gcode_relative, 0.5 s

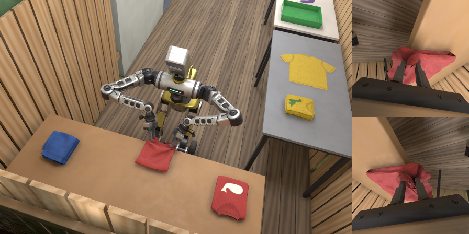R 385 -55 821, 49 32 -81, -87 20 -45, 27. L 388 86 820, 47 -33 -82, 88 16 45, 27. Base. Camera 1342 314 2322, -61 -14 -78, -32 95 7

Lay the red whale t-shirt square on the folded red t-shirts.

T1 G91 G1 X-18.9 Y0.8 Z1.1 A-0.1 B4.6 C1.9 S40.6
T2 G91 G1 X-18.9 Y1.2 Z0.6 A-0.2 B4.6 C-1.7 S40.6
